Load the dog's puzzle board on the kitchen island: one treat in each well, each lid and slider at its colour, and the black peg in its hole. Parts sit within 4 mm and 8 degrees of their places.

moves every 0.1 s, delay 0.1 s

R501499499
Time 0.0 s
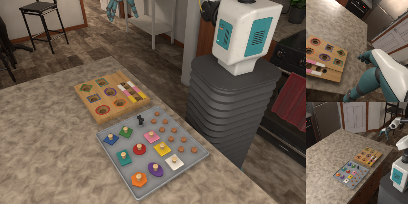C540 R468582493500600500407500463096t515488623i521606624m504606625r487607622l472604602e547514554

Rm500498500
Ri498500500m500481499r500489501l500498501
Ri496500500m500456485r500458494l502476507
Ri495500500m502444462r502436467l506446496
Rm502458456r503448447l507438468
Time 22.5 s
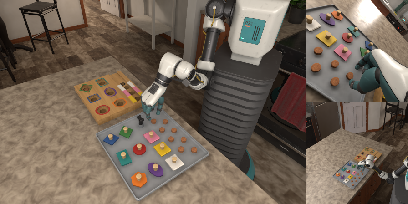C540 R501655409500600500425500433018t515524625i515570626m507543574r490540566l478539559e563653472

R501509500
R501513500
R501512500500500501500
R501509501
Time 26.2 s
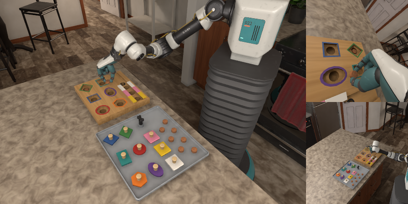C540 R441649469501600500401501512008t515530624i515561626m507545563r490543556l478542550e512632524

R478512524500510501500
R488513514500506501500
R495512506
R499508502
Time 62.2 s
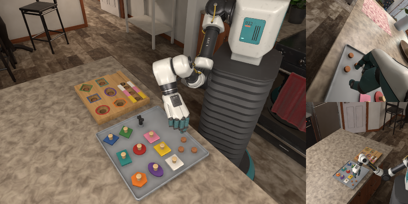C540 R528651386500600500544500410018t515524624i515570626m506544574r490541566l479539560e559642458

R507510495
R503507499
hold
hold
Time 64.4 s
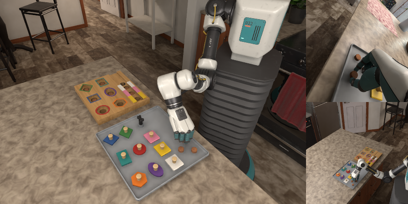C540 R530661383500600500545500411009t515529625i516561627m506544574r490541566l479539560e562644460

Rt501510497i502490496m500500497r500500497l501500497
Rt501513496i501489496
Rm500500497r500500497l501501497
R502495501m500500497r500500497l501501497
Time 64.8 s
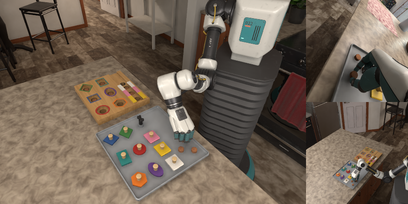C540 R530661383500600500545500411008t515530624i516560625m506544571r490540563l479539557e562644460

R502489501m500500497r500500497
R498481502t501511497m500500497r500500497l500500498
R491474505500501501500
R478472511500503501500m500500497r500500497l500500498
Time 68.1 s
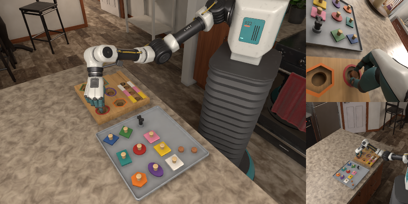C540 R445656421500600500503500400011t515528624i515562625m507545563r490543556l478542551e509621485

R502491500t500494500i500508500m500498503r500498504l500498504
R505485499t500497500i500506500m500499504l500499503
R514481493500498500500m500498508r500498507l501498506
R527482486500496500500t500501500m500499507r500499504
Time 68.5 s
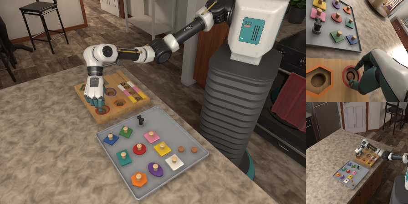C540 R446652421499600500504500400019t515523624i515569625m507544566r490541559l478540554e509621485

R540486477500493500500m499500506r500500504l500500503
R549490471500491500500r500500502l500500502
R553494468500490500500r500500502l500500502
R554496468500490500500m500501501r500500502
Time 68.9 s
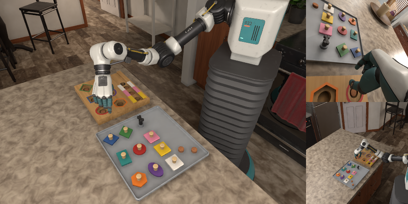C540 R461648412499600500513500401018t515524624i516570626m506543573r490541564l478539558e515627480

R553498469500490499500
R553498469500490499500m500500501r500499501
R553498469500491500500
R553498469500491500500
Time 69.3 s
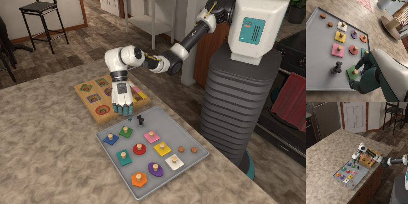C540 R482648399500600500527500404018t515524624i516570626m506544574r490540566l478539559e526632471

R553498469500491500500
R554499468500490500500
R553500468500490500500
R553501469500490500500
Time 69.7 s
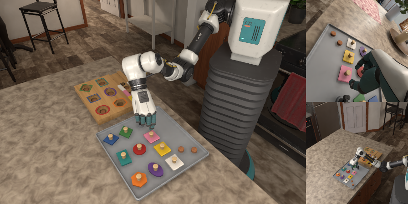C540 R502648387499600500538500408018t515524624i516570626m506543574r490540566l478539559e539634460

R550502470500491500500
R547504472500491500500
R538507478500493500500
R529510484500495500500
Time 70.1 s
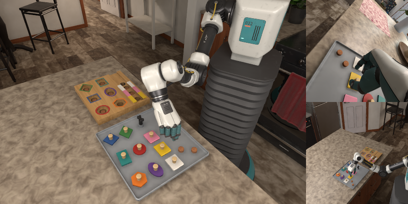C540 R521650376500600500550500413018t515524624i516570626m506543574r490540566l478539559e552632452

R517511491
R509510496500499500500
R503507499
hold
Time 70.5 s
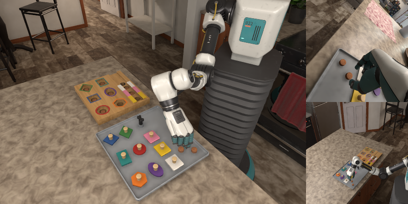C540 R527655372500600500553500415018t515524624i516570626m506543574r490540566l478539559e555633451

hold
R502498501
hold
hold
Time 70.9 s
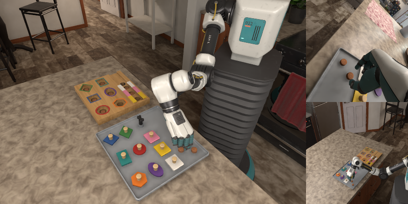C540 R527655372500600500553500415018t515524624i516570626m506543574r490540566l478539559e555633451

R501504500
R501509499
R501513500
R501512500
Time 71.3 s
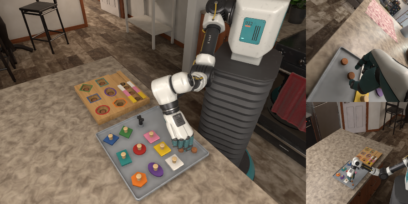C540 R527658372500600500553500415018t515524624i516570626m506543574r490540566l478539559e556634451

R501510501
R501506500
hold
hold
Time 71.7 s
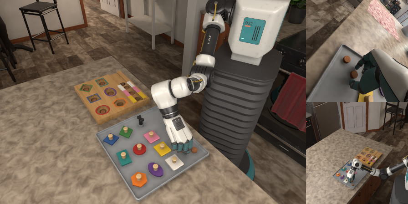C540 R527661372500600500553500415018t515524624i516570626m506543574r490540566l478539559e556635452

hold
Rt500504500i500495500
hold
Rt500504500i500495500
Rt500504500i500495500
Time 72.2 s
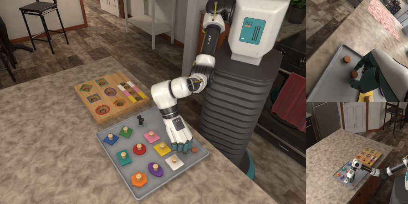C540 R527661372500600500553500415012t516528624i516566626m506543574r490540566l478539559e556635452

Ri500495500
Rt499503500i500494500
Rt500501500i500497499
Rt500505499i500494498m500500499r500500499
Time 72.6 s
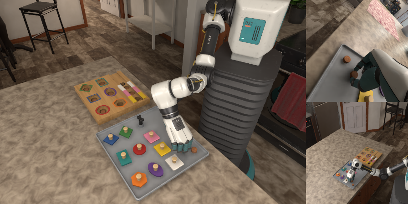C540 R527661372500600500553500415009t515529625i516562626m506543574r490540566l478539559e556635452

Rt501510497i501491496m500500497r500500497l501500497
Rt501512497i501490497
R502498500t501513497i502489497m500500497r500500497
R502493500t501512497m500500497r500500497l501501498
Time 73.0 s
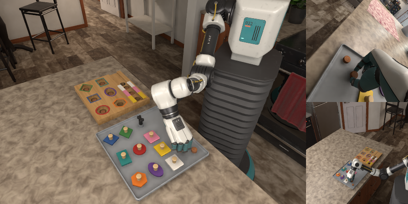C540 R527661372500600500553500415007t515530624i516561625m506544571r490540562l479539556e556635452

R501486501m500500497l501501498
R496476506m500500497r500500497l500500498
R489472512m500500497r500500497l500500498
R478473523
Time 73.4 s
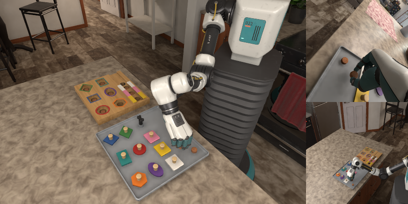C540 R525654374500600500552500415007t515530624i516561626m506544568r490540560l479540554e554633452

R470479532m500500497r500501498l500501498
R464485538
R463491538m500500497r500501498l500501498
R462495539500499500500
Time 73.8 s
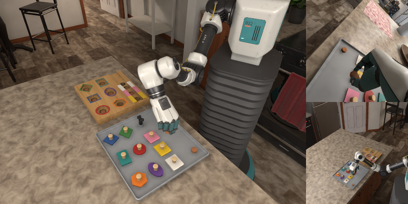C540 R511648387500600500552500415007t515530624i516561626m506544565r490541557l479541552e542635460

R462497539
R462498539t502511497m500501499r499502499
R461498539
R462498539
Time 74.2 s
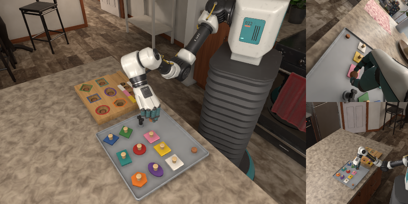C540 R496648402500600500553500415008t515530624i516561626m506545563r490542556l478541551e528635473

R462498539
R462499539
R462499539
R462501539
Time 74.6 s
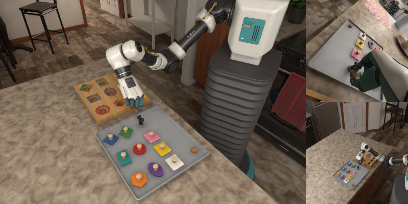C540 R478648419500600500553500415008t516530624i516561626m506545563r490542556l478541551e516631487

R463502538
R466505535
R470508531
R480513522
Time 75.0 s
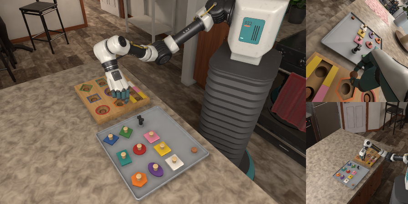C540 R464651432500600500553500415008t516530624i516561626m506545563r490542556l478541551e509626497

R490516512
R498514504
R500509501
R502503500
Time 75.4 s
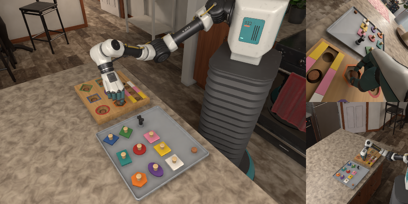C540 R462656434500600500553500415008t516530624i516561626m506545563r490542556l478541551e509627498

hold
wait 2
R502499500t501506498i501494498
R502500499t501500500i500499500
Rt500498500i500502500
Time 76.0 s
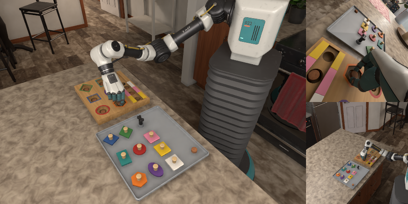C540 R463657434500600500553500415008t516530624i516561626m506545563r490542556l478541551e509627498

R501497500t500496500i500504500
R501492501t499494500i499509500m500500502r500499502l500499502
R502486499t499493500i499508500m500497504r500497503l501497503
R508480492500501500500t499495500i499505500m500500506r500498506l500498505
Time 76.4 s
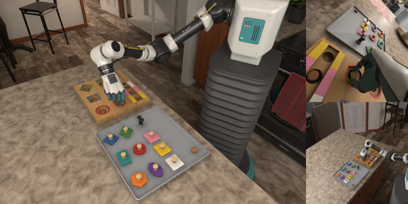C540 R462656433500600500553500415016t515525624i516568626m506545564r490542557l478541552e509626498

R517478483500503500500t500499500i500501500m500500506r500499504
R527481471500504500500t500502500m500500506r500500503l500500502
R534487462500505500500m500500505r500500502l501500502
R538493457500505500500m500500503r500500502
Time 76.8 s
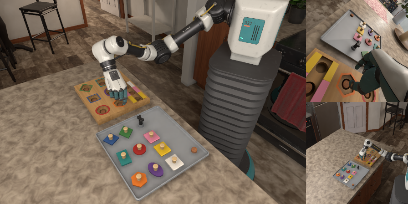C540 R469649426500600500550500413019t515523624i515571626m506543571r490540562l478539556e512629492

R539495457500504500500m500500502r500500502l501500502
R540496459500503500500m500500501r500500502
R542497460r500500502l500500502
R543498461r500500502
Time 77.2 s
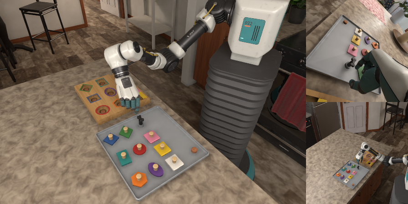C540 R486648407500600500545500411018t515524624i515570626m506543574r490540565l479539559e522634478

R544498462500498500500
R546498463500496500500
R546498465500494500500
R548499467499492500500
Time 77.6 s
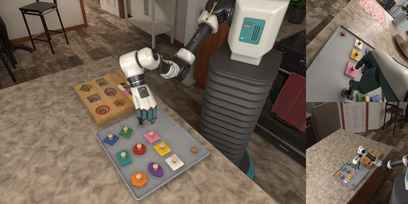C540 R501648394500600500548500412018t515524624i515570626m506543574r490540566l478539560e536635464

R548499469499491501500
R549500470500489501500
R549500471500488500500
R549503473500487500500
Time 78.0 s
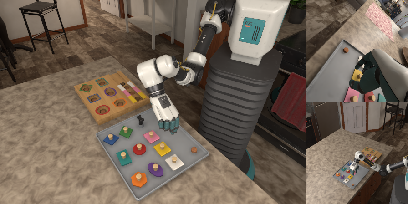C540 R520648382500600500559500419018t515524624i515570626m506543574r490540566l478539560e549633454

R546505475500487500500
R538508480500489500500
R527509486500492500500
R516511493
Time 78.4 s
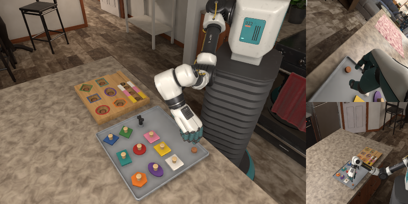C540 R537652372500600500572500431018t515524624i515570626m506543574r490540566l478539560e559630448

R508509497
R503506500
R502502500
R501499501500499500500
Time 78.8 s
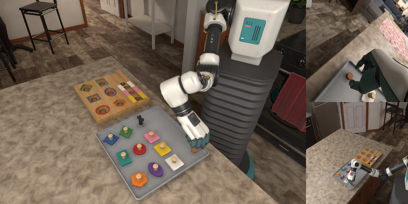C540 R539655371500600500573500431018t515524624i515570626m506543574r490540566l478539560e560631448

R502499501
hold
R502502500
R501506500
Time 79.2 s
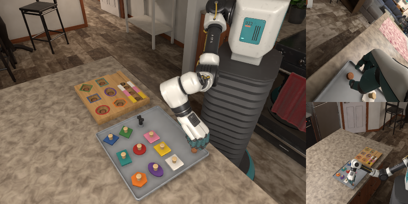C540 R539655372500600500573500432018t515524624i515570626m506543574r490540566l478539560e560631448

R501511500
R501513500
R502511500
R502507500
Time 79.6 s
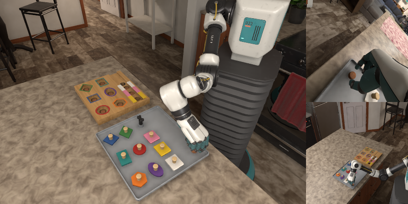C540 R539659371500600500573500432018t515524624i515570626m506543574r490540566l478539560e561632449

R501503500
R501501500
hold
hold
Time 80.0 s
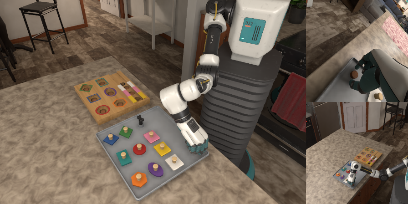C540 R539661371500600500573500432018t515524624i515570626m506543574r490540566l478539560e561632449

hold
Rt500505500i500494500
hold
Rt500505500i500494500
Rt500505500i500494500
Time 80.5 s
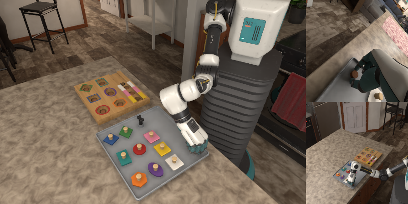C540 R539661371500600500573500432011t515528624i515565626m506543574r490540566l478539560e561633449

Rt500504500i500494500
Rt500502500
Rt500504499i501494498
Rt501509497i502491496m500500497r500500498l501501498
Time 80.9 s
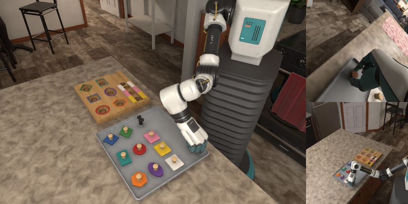C540 R539661371500600500573500432008t515529625i515562626m506543574r490540566l478539560e561632449

R501498500t501513496i502489496r500500497
R501492500m500500497l501501497
R500484502500501500500i501489497m500500497r500500497
R495476506500504500500m500500497r500500497l500500498
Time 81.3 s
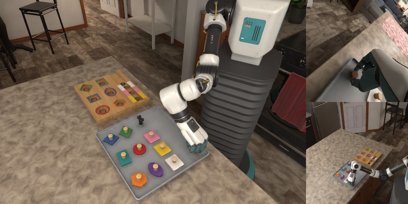C540 R539659371500600500573500432007t515531624i516562625m507544570r490540563l479540557e560632449

R488472513500508500500m500500497r500500497l500500498
R477474522500513500500
R467479530500518500500i502488496m500500497r500501497l500501498
R461486536500519500500
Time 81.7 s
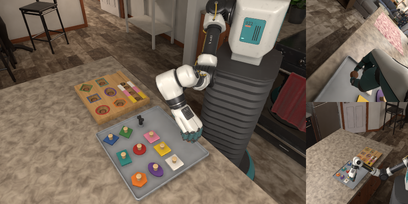C540 R530650379500600500561500421007t515531624i515561626m507544567r490540560l479540554e556635452

R459491539500519500500
R460495541500516500500t501511497m500500497r500501498l500501498
R460497543500514500500
R462498544500509500500
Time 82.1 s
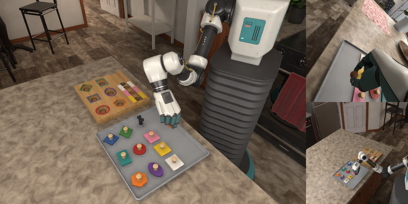C540 R514648394500600499542499409007t515530624i515561625m507544564r490541557l478542552e544642466

R464498545m500501499r500501499l500500499
R465498547501499500500
R468499548501495500500
R470500550500490500500
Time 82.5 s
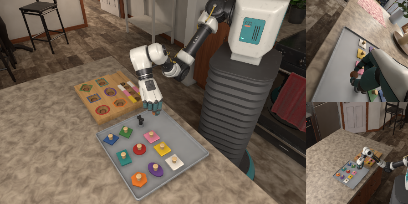C540 R498648415500600500542500409008t515530624i515561625m507545563r490542556l478542551e527642486

R471500550500486500500
R473500551500483500500
R475502549500481500500
R479505545500481500500
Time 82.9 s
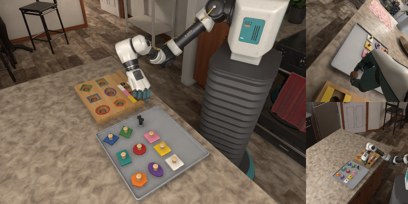C540 R486649434499600500562500422008t515530624i515561625m507545563r490542556l478542551e513634508

R483508537500483500500
R489513526500488500500
R494516515500493500500
R499514506
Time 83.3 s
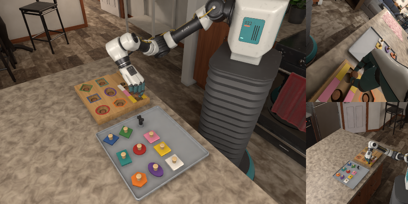C540 R482654443499600499572500431008t515530624i515561625m507545563r490542556l478542551e509630516

R501510502
hold
R501500500
hold
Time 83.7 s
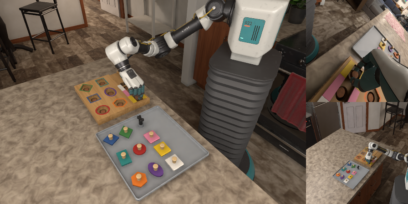C540 R482657444500600499573500431008t515530624i515561625m507545563r490542556l478542551e510631517

hold
R502499500t501506499i501494499
R502500500t501500500i500499500
Rt500498500i500502500
R502498500t500496500i500504500
R502492500t500490500i500512500m500500502r500499502l500499501
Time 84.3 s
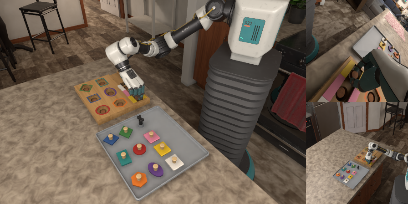C540 R482657444500600499573500431011t515528625i515563626m507545563r490542556l478542551e510631517

R502485498t500488500i500515500m500497504r500499504l500499504
R502479488500503500500t500492500i500510500m500498508l500499503
R503478475500507500500m500499507r500499507l501499505
R505483459500513500500m499501506l501500503
